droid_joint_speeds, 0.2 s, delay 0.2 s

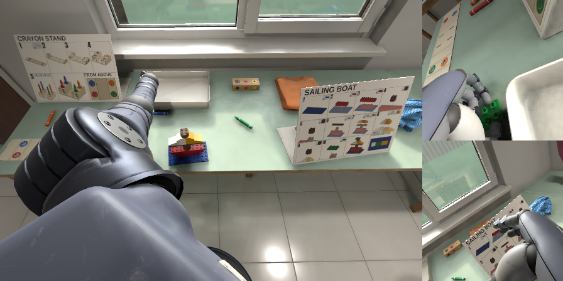R joints 47 26 -18 126 -124 83 -102, 500 -47 1236, 4 85 -53, 100 -2 3, 96, tips 15 -12 123, 21 106 124, 4 106 125, -13 107 122, -28 104 102. L joints 28 45 29 20 -18 -79 109, 255 765 746, 0 0 -100, 90 -43 0, 16, tips 16 -25 107, 18 -67 107, 6 -44 67, -10 -40 59, -21 -40 54. Torso joints 754. Base. Head 49 54. Camera 98 54 1455, 38 44 -81, 75 -66 0

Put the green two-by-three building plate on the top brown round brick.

[-0.01, 0.01, 0.02, 0.01, 0.02, 0.00, -0.01, 0.00, 0.000, 0.000, 0.000, 0.000, 0.000, 0.000, 0.000, 0.000, 0.000, 0.000, 0.000, 0.000, 0.000, 0.000, 0.000, -0.66, -0.21, 0.24, 1.45, 0.20, -0.71, -0.38, 0.99, 0.002, -0.006, -0.004, 0.000, 0.000, 0.000, 0.000, 0.000, -0.007, -0.005, -0.004, -0.002, -0.001, -0.002, -0.005, 0.000, 0.000, 0.000, 0.00, 0.00, 0.00]
